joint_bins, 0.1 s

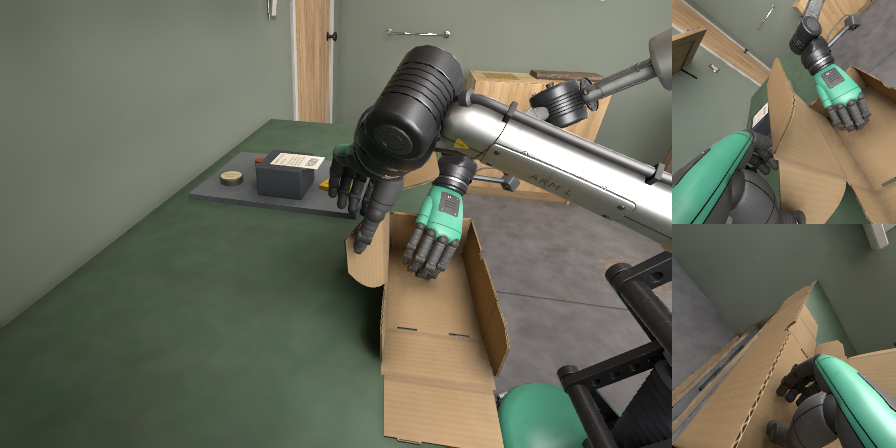R joints 51 33 -63 89 69 -51 -52, 513 -28 20, 30 -1 -95, 3 100 0, 30, tips 15 25 124, 21 69 125, 4 70 125, -13 70 121, -27 72 110. L joints 65 24 -38 61 83 -78 -70, 628 119 182, 22 -11 -97, -6 99 -12, 58, tips 14 -10 125, 21 -83 125, 4 -84 125, -12 -84 122, -27 -86 110. Torso joints 283. Base. Camera 620 532 425, 9 -85 -51, -99 -11 2

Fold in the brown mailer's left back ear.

128 128 128 128 128 128 128 100 128 128 128 128 128 128 128 128 128 128 128 128 128 128 128 121 134 130 142 124 135 145 151 128 128 128 128 128 128 128 128 128 128 128 128 128 128 128 128 128 128 128
